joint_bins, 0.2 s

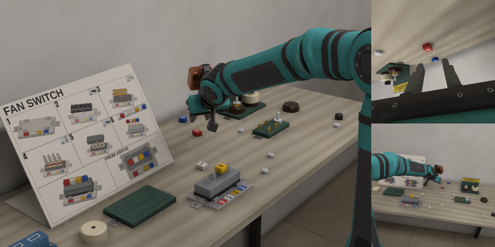R joints 26 -3 118 -25 22 33, 662 -332 89, 56 -45 -69, 63 78 1, 36. Camera -122 951 715, 50 -77 -39, -84 -54 -3

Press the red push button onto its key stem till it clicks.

137 137 120 193 127 46 84
